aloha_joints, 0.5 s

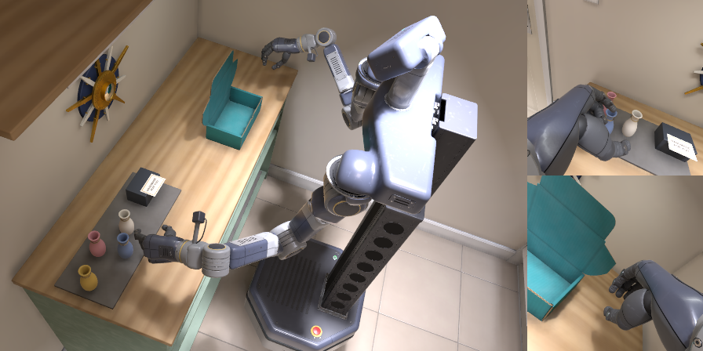R joints 86 34 -41 100 64 -79 -36, 451 -452 174, 34 7 -94, 92 15 35, 24, tips 15 28 124, 21 66 125, 4 66 126, -12 67 122, -28 69 109. L joints 15 21 35 100 42 -78 8, 525 371 170, 54 -60 -59, -79 -60 -11, 35, tips 15 -12 124, 15 -81 125, 6 -44 74, -10 -40 66, -21 -39 60. Torso joints 582. Base. Camera 192 903 1234, 8 -62 -78, -94 -31 14
[0.265, 0.360, 0.609, 1.749, 0.738, -1.367, 0.133, 0.37, 0.015, -0.012, 0.124, 0.015, -0.081, 0.125, 0.006, -0.044, 0.074, -0.010, -0.040, 0.066, -0.021, -0.039, 0.060, 1.509, 0.597, -0.710, 1.739, 1.121, -1.380, -0.635, 0.25, 0.015, 0.028, 0.124, 0.021, 0.066, 0.125, 0.004, 0.066, 0.126, -0.012, 0.067, 0.122, -0.028, 0.069, 0.109, 0.582, 0.000, 0.000, 0.000]

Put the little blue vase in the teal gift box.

[0.288, 0.390, 0.716, 1.477, 0.915, -1.158, 0.108, 0.37, 0.015, -0.012, 0.124, 0.015, -0.082, 0.125, 0.006, -0.044, 0.074, -0.010, -0.040, 0.067, -0.021, -0.039, 0.060, 1.465, 0.635, -0.670, 1.613, 1.214, -1.308, -0.755, 0.25, 0.015, 0.027, 0.124, 0.021, 0.066, 0.125, 0.004, 0.066, 0.126, -0.012, 0.067, 0.122, -0.028, 0.069, 0.109, 0.582, 0.000, 0.000, 0.000]
